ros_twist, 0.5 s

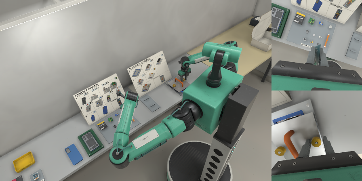R 466 -354 42, -1 -1 -100, -28 -96 1, 37. L 485 330 235, 41 0 -91, -1 -100 0, 11. Base. Camera -288 865 1357, 54 -45 -71, -71 -70 -9

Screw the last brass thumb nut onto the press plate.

right_twist: {linear: {x: 0.000, y: 0.001, z: 0.001}, angular: {x: 0.01, y: 0.01, z: 2.06}}
right_gripper: {position: 0.037}
left_twist: {linear: {x: 0.000, y: 0.000, z: 0.000}, angular: {x: 0.00, y: 0.00, z: 0.00}}
left_gripper: {position: 0.010}
cmd_vel: {linear: {x: 0.000, y: 0.000}, angular: {z: 0.000}}
